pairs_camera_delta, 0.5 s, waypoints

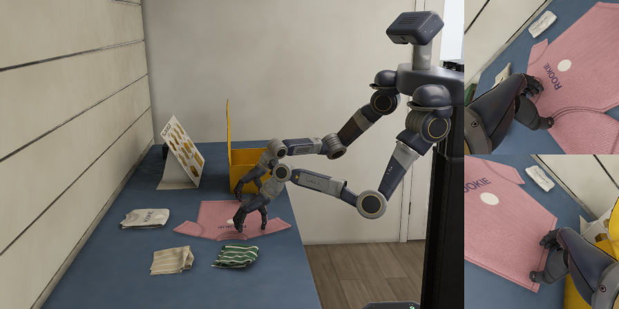R 73 181 1852, 3 96 28, -100 2 2, 63, tips 15 8 124, 21 86 125, 4 86 125, -13 87 122, -27 89 109. L 69 257 1594, 3 96 29, 100 -2 -3, 65, tips 15 -7 124, 21 -86 125, 4 -87 125, -13 -87 122, -28 -89 109. Base. Camera 728, -4 -96 -29

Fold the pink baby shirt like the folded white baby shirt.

R: position x=+1 y=+8 z=+2 rotation rx=+0.0 ry=+0.5 rz=+0.1 grip=-1 thumb thumb_x=+0 thumb_y=+2 thumb_z=+0 index index_x=+0 index_y=-1 index_z=+0 middle middle_x=+0 middle_y=+0 middle_z=+0 ring ring_x=+0 ring_y=-4 ring_z=+0 little little_x=+0 little_y=-3 little_z=+0 | L: position x=+1 y=+9 z=+3 rotation rx=-0.1 ry=-0.3 rz=+0.1 grip=-1 thumb thumb_x=+0 thumb_y=-1 thumb_z=+0 index index_x=+0 index_y=+0 index_z=+0 middle middle_x=+0 middle_y=+0 middle_z=+0 ring ring_x=+0 ring_y=+3 ring_z=+0 little little_x=+0 little_y=+3 little_z=+0 | base forward=+0 left=+0 turn_left=+0.0
